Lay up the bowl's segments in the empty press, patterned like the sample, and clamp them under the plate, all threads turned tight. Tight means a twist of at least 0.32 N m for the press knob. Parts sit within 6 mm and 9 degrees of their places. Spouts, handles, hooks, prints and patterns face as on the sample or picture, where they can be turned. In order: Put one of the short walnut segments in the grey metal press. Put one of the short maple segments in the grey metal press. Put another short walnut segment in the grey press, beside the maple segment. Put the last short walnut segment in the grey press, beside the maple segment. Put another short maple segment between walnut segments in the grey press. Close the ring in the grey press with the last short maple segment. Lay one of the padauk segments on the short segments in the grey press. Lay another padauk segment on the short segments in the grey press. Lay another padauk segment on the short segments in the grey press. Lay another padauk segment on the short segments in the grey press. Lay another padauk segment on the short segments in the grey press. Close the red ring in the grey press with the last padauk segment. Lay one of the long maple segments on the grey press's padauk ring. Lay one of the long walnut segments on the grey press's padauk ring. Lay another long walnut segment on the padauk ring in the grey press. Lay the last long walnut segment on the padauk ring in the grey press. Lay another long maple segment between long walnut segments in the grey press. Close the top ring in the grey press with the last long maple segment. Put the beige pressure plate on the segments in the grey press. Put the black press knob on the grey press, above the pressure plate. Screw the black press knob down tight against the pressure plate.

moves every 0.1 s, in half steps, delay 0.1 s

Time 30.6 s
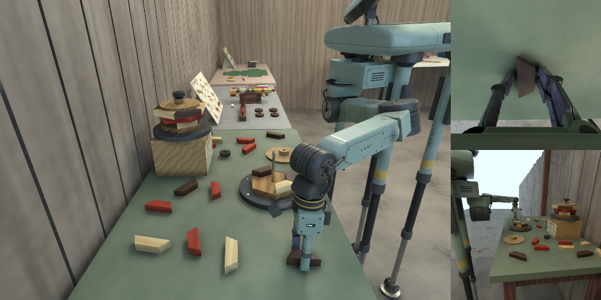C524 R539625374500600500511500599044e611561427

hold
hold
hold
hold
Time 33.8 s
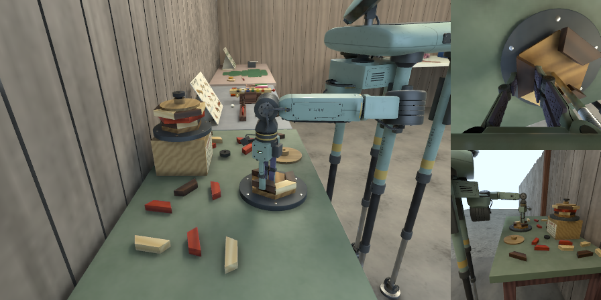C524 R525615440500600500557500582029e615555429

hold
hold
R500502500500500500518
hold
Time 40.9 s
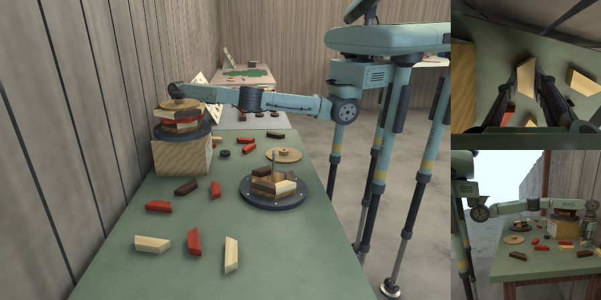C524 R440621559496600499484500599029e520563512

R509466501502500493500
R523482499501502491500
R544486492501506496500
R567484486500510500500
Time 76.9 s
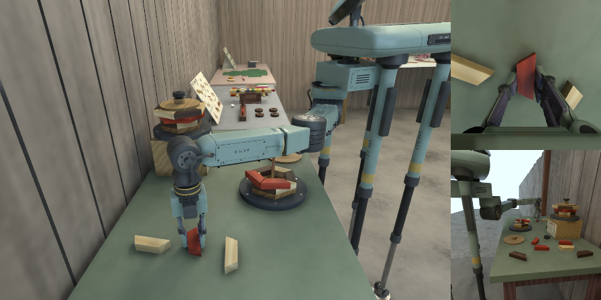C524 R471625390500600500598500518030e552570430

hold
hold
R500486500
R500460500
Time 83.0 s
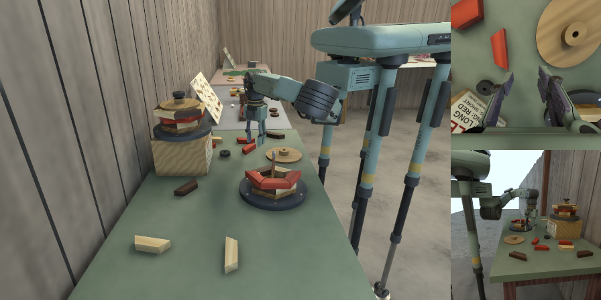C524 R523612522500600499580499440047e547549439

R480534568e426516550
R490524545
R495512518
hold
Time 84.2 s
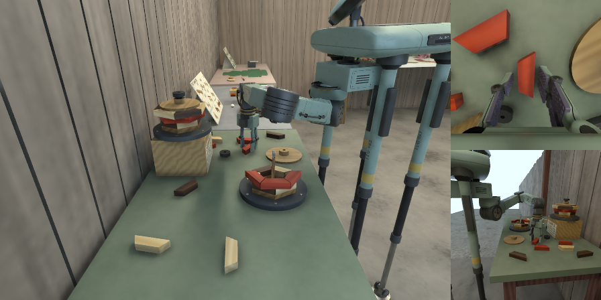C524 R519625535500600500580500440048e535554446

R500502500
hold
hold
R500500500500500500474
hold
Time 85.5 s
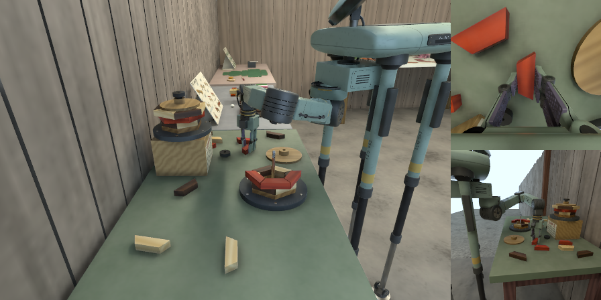C524 R519625535500600500580500440029e535554446

R503442482500492500500
R505444452500478500500
R509454425500468500500
R514464409499464498500
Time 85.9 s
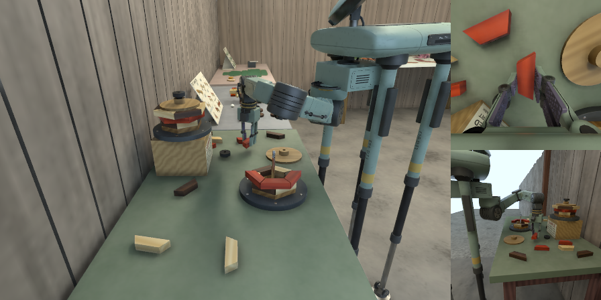C524 R520614528499600501586501449029e547550439

R521472403499462498500
R524476400499460498500
R528478398497460499500
R531482401497462499500
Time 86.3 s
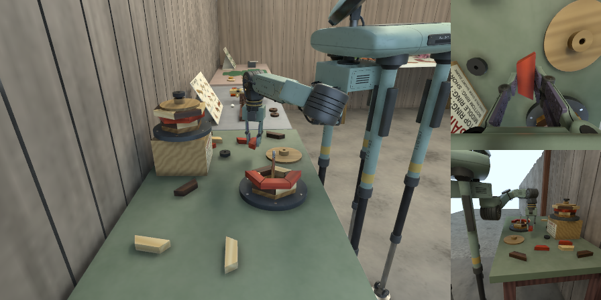C524 R524607507500600501597500475029e572551427

R537484401497462499500
R540484403498462501500
R542486404500460500500
R545488405499460498500
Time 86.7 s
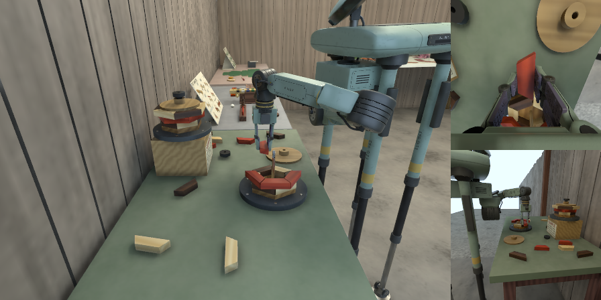C524 R533604485499600501600501504029e601557423

R547492407497462499500e617512516
R554494407497462499500e630488535
R550502422499466498500e610488540
R541512440499472498500e580504531
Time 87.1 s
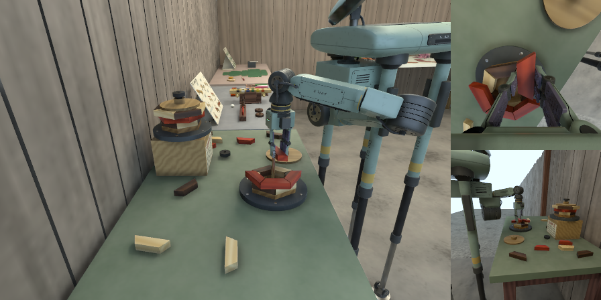C524 R544602465500600500594500533029e627557429

R525514462497482499500
R511508484498492501500
hold
R498500501500500500500
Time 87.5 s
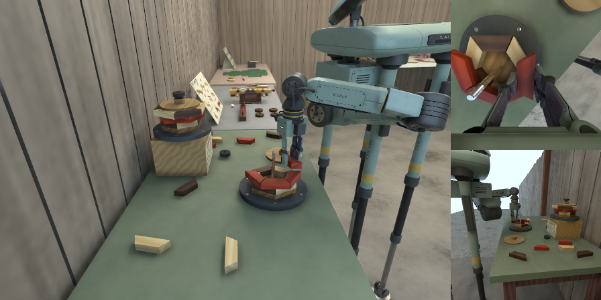C524 R548604459500600500590500543029e633559431

hold
R500510500
R500526500
R500532500
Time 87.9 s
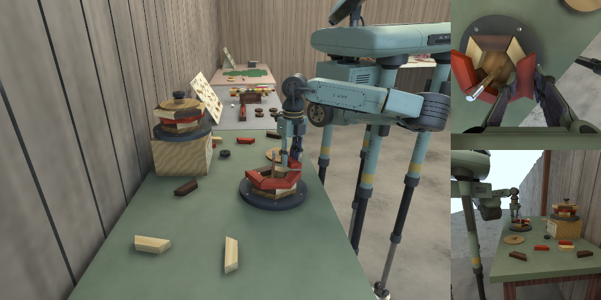C524 R548606459500600500590500543029e633560431

R500528500
R500516500
R500506500
hold
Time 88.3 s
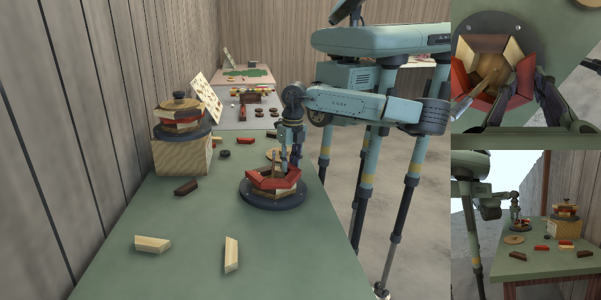C524 R548611459500600500590500543029e633562431

hold
R500502500500500500518
hold
hold
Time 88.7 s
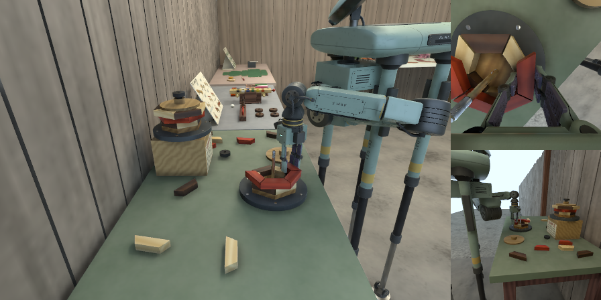C524 R548611459500600500590500543037e634562431

hold
hold
hold
R500486500
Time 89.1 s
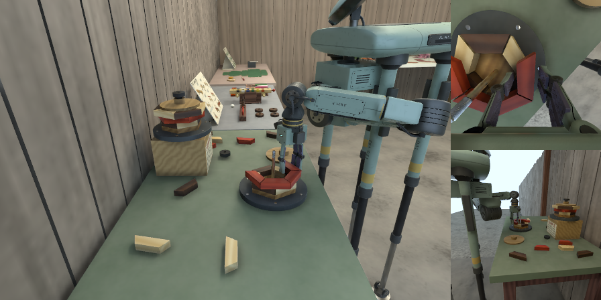C524 R548611459500600500590500543047e633562431

R500462500
R492454520500496500500
R477464552500486500500
R467482578499480498500
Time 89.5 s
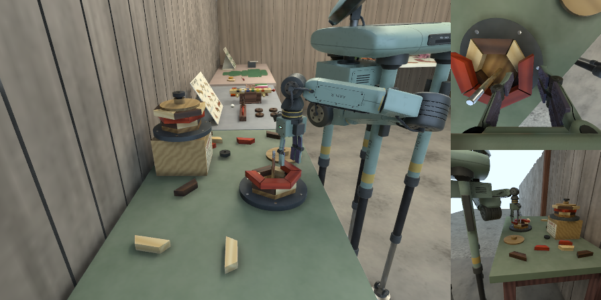C524 R546603464500600500588500547047e629555430

R462494590500476500500
R464504594502476499500e410452490
R464510596502476499500e385486477
R464514596503476501500e373502479
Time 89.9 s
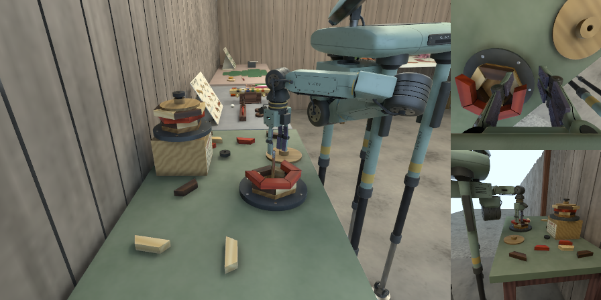C524 R538603484501600499578500562047e608545427

R464516596503476501500e363508486
R469516597503476501500e357512501
R469518597503476501500e357512513
R470520594500476500500e359506527
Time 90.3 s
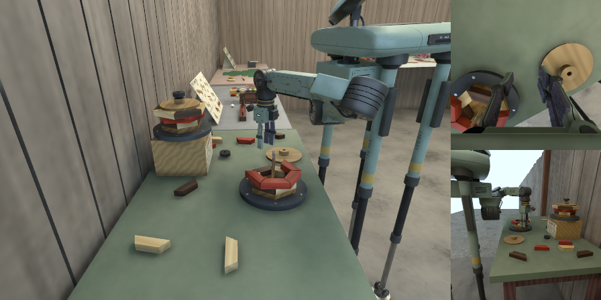C524 R531607505500600500566500575047e578546427

R471520598500476500500e356508541
R474518595503476501500e368518552
R475518597503476501500e378514559
R475518597503476501500e385516572
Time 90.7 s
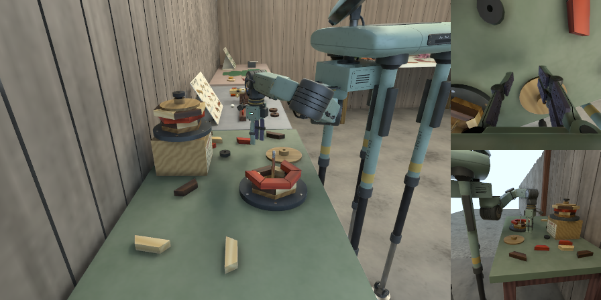C524 R525611526500600500551500586047e547548439

R476518599501476502500e393514577
R477520596500476500500e410500584
R477522598502476499500e421494593
R479522589503478501500e428520583
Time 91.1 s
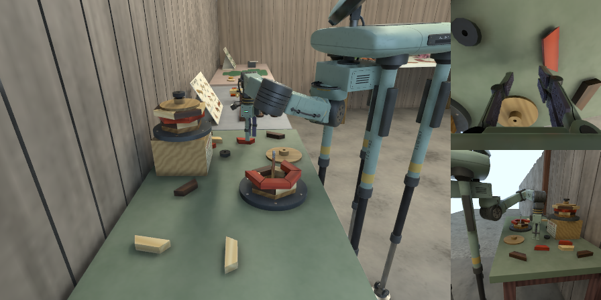C524 R520615547501600499535500594047e527549457

R479522572503480501500e443530565
R485518543503486501500e469520540
R493506517e490504516
hold
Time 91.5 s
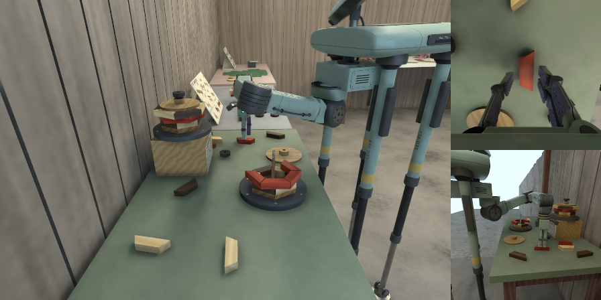C524 R517619558500600500525500597047e518553467

hold
hold
hold
R500518500500500500500
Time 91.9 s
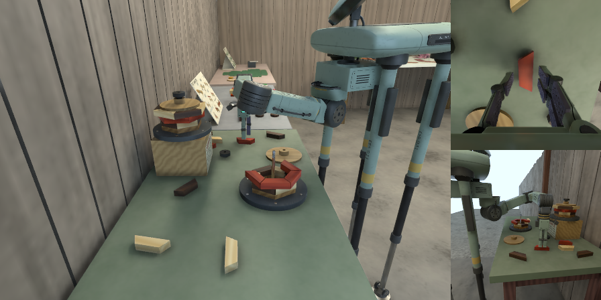C524 R517618558500600500525500597047e518553467

R500534500500498500500
R500534500
R500524500
R500512500
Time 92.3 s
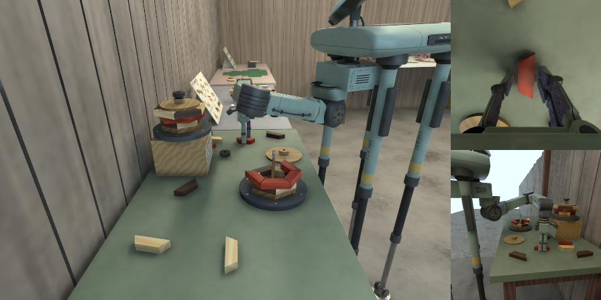C524 R517625558500600500524500597048e517555467

hold
hold
R500500500500500500474
hold
hold
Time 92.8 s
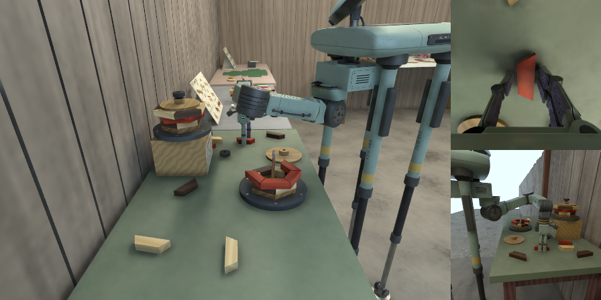C524 R517625558500600500524500597044e517555467

hold
hold
hold
hold
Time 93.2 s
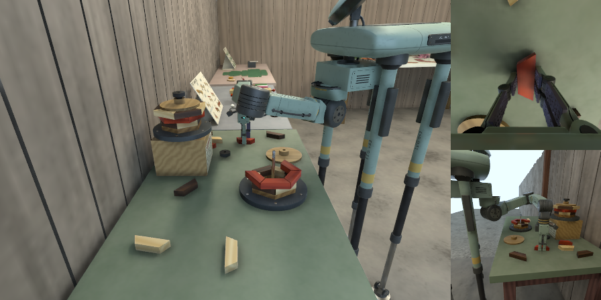C524 R517625558500600500524500597030e517555467

hold
R500494500
R500472500
R500448494
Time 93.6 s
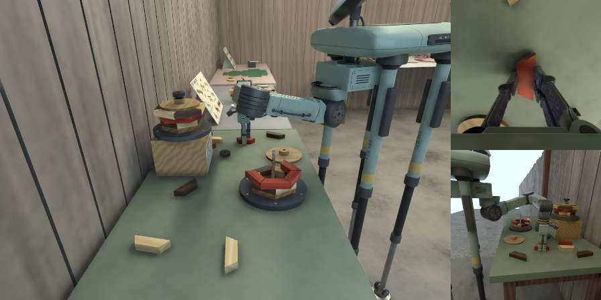C524 R517624558500600500524500597029e518554467

R506444468500498500500
R512450439500496500500
R516462419499496498500
R518470408497494499500e565508417
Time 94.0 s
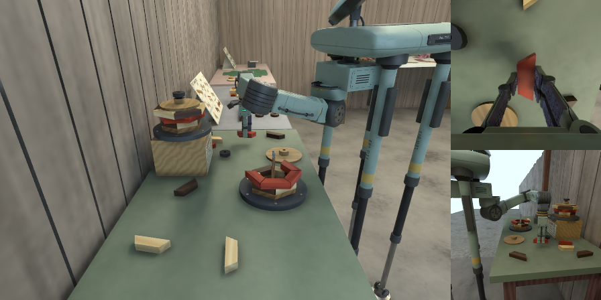C524 R519613549499600501523499597029e527550456

R519476403497494499500
R518480401499494498500
R520482401499494498500
R520484401
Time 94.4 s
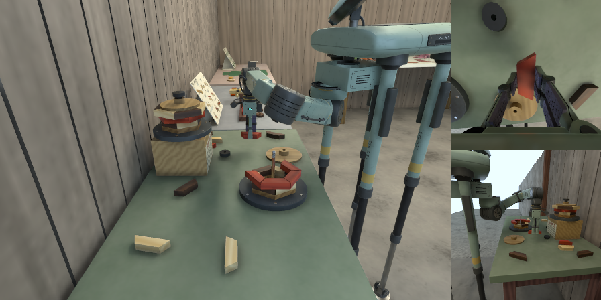C524 R523607528500600501518499598029e546555437

R519486403497496499500
R519486399498494501500
R521488396498494501500e625510452
R519490399497494499500e636484466
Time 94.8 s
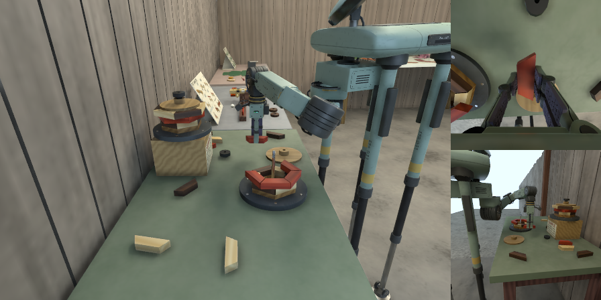C524 R527604506499600501515499599029e570560425

R517490400499494498500e634486479
R517492400499496498500e627492490
R519494397498496501500e622496500
R519500403498494501500e608492509
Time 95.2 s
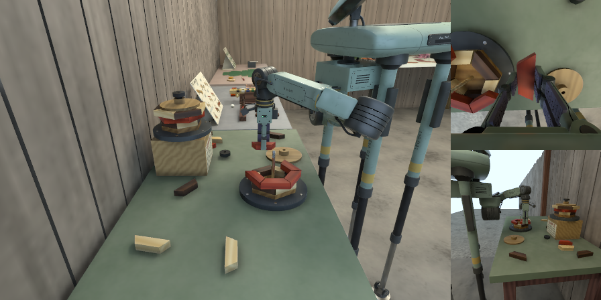C524 R531602484500600501511499599029e599558422

R516508421e585488514
R512514441497496499500e558498508
R506512468e524508503
Re506502500
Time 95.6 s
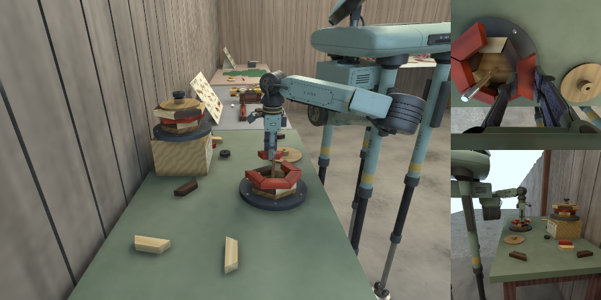C524 R534604469500600500507500600029e612558424

R500500500500500500500
hold
R500504500
R498518501
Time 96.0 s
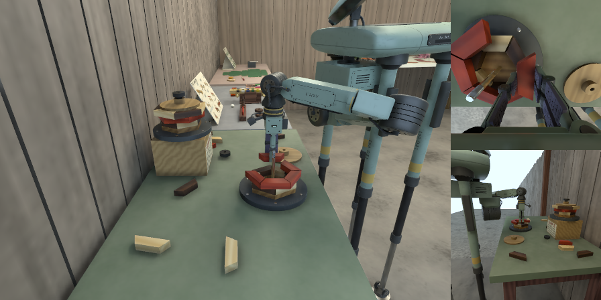C524 R534604468500600500508500600029e612558424

R498532501
R500530500
R501522502
R500512500
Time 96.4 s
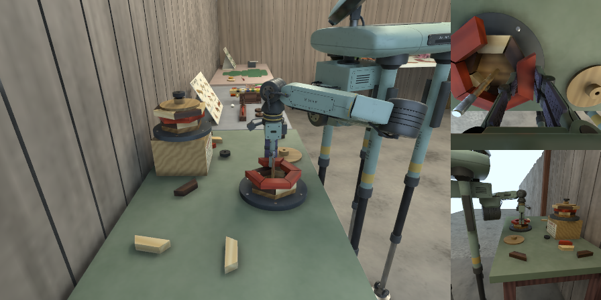C524 R534610468500600500507500600029e612561423

hold
hold
R500502500500500500518
hold
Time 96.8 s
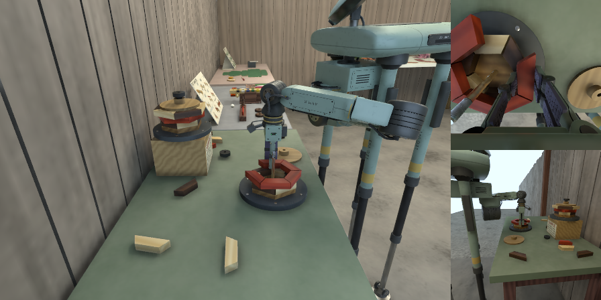C524 R534611468500600500507500600029e612561423

hold
hold
hold
hold
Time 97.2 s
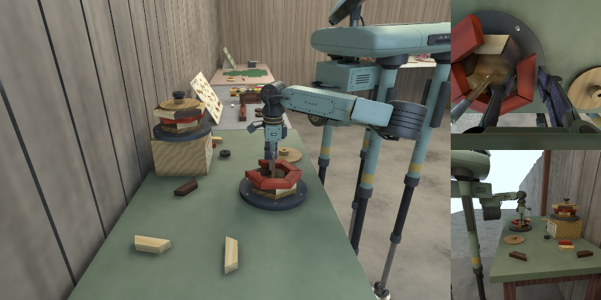C524 R534611468500600500507500600047e612561423

R500486500
R500462500
R487450513500502500500
R465456535500504500500
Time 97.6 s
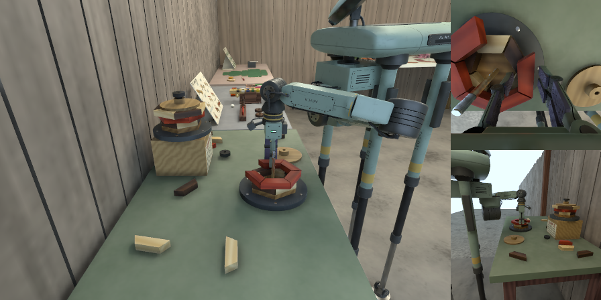C524 R534606469500600500508500600047e610557424

R443474552500504500500
R429494565500506500500
R426512569500506500500
R424524571500506500500
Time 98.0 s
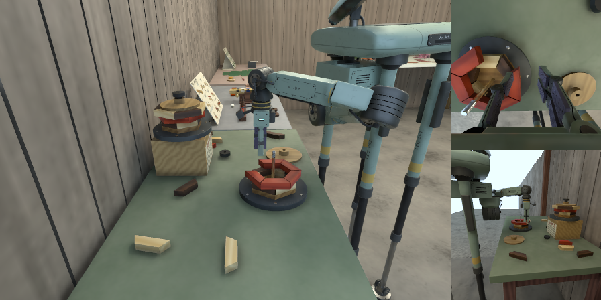C524 R521601480500600500512500599047e588549425

R436532561
R454538545501504502500
R473532526
R489518510501502502500
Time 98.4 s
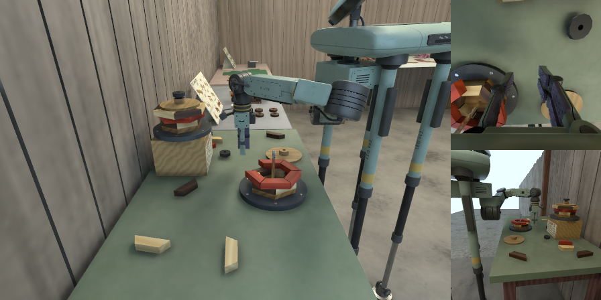C524 R509609492501600500515500599047e572548428

hold
hold
hold
R500500500 B496501500
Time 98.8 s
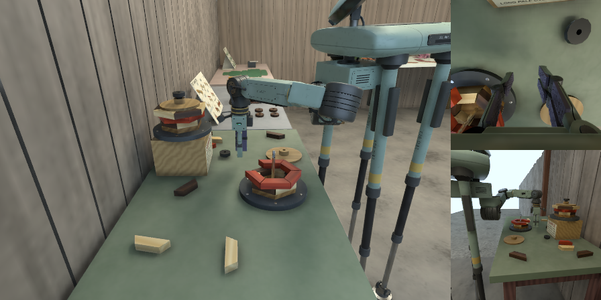C524 R508610493500600500515500599047e571549428

B484506500
B469511499
B458515499
B457516499
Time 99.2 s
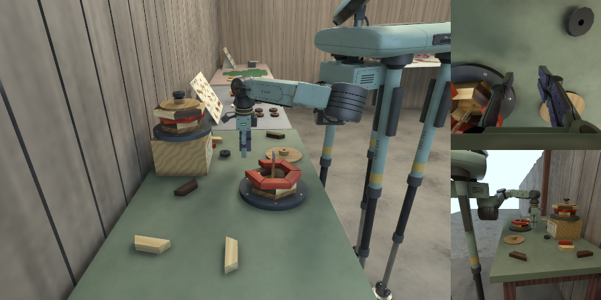C524 R517610492500600500515500599047e583549427

B464513499
B479507500
hold
hold
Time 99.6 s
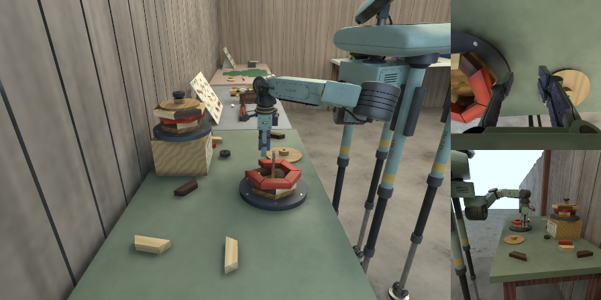C524 R532609491500600500515500599047e594549426

hold
hold
hold
hold
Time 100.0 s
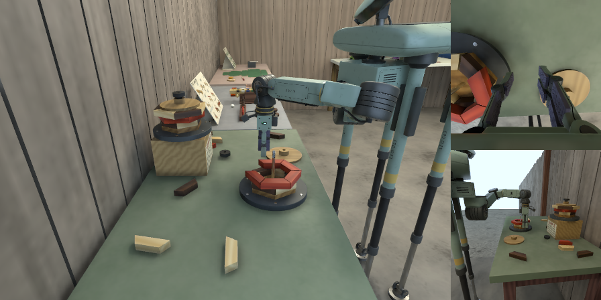C524 R531610492500600500515500599048e593549426

R476504510500502500500
R454508526
R440512549500504500500
R439512569500506500500
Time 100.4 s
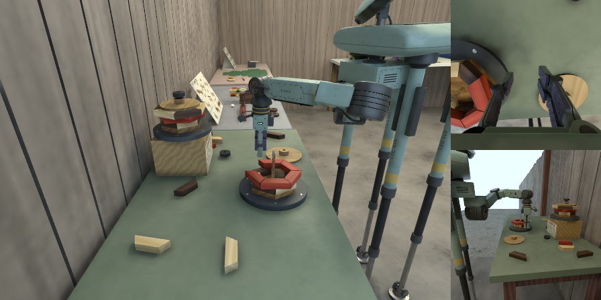C524 R524611495500600500517500599047e583548430

R443510582501506502500
R451510588501506502500
R457508592501506502500
R457506592500506500500
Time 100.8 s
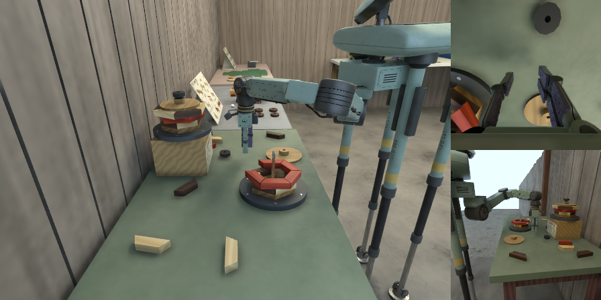C524 R513613513500600500521500598047e564548442

R452506592501506502500
R449506587501506502500
R443504582501506502500
R435502578503506501500
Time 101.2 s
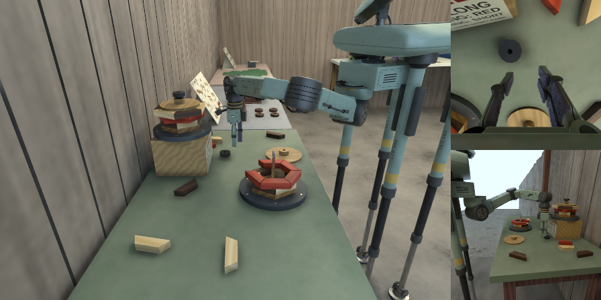C524 R502615533501600499526501597047e547548458

R427502566503506501500
R418502557501506502500
R409506543501506502500
R410508526501506502500
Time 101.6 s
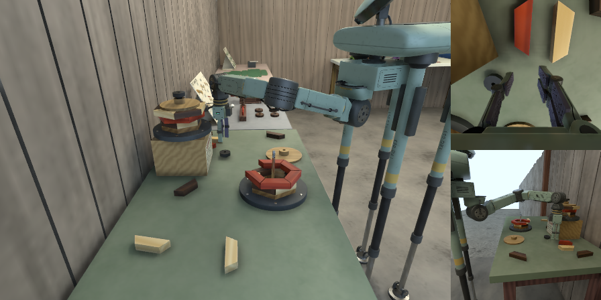C524 R486615547501600500530500595047e536553475

R422514507501506502500
R442520496
R470516493501502502500
hold
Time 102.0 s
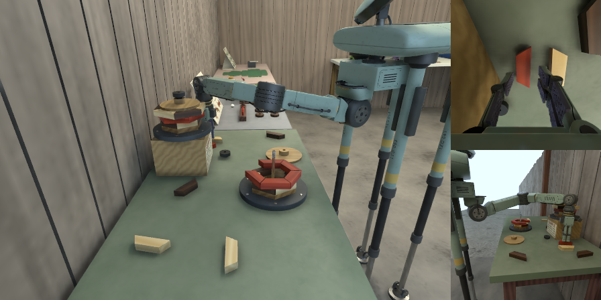C524 R471619549501600500533500594047e532557483

hold
R499500498
hold
hold
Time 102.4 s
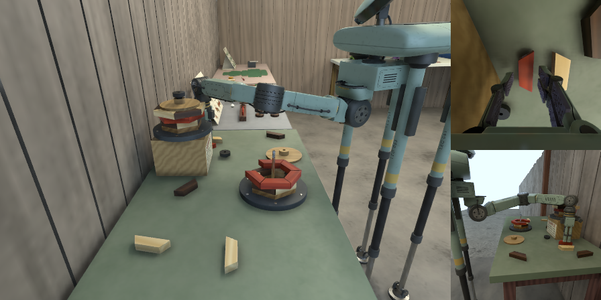C524 R471619548500600500534500594047e532557482

R497500499
hold
hold
hold
R501516502
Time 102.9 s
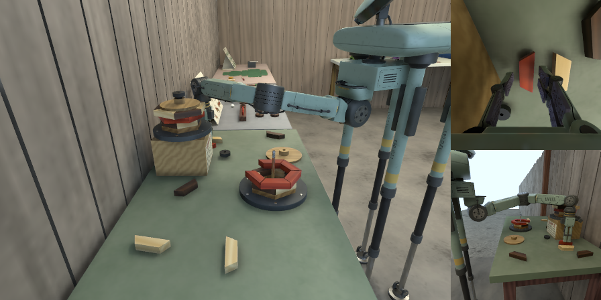C524 R470619548500600500534500594047e532557482

R501532502
R500534500
R500524500
R500510500
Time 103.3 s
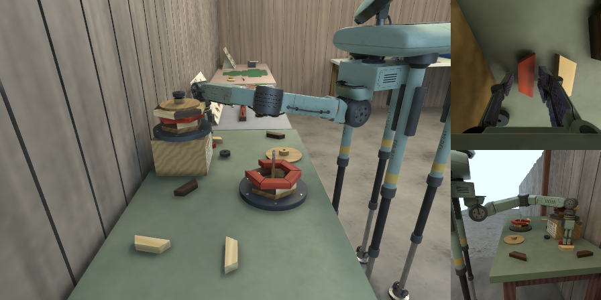C524 R470625548500600500534500594047e532560482

hold
hold
R500500500500500500474
hold
hold
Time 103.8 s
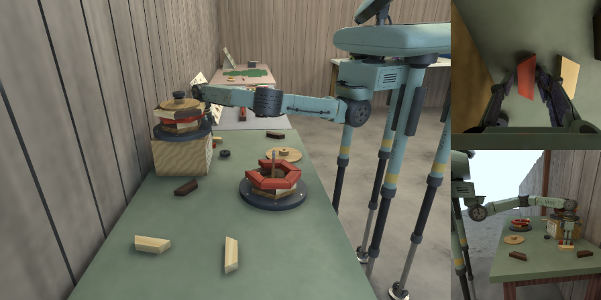C524 R470625548500600500534500594047e532560482

hold
hold
hold
hold
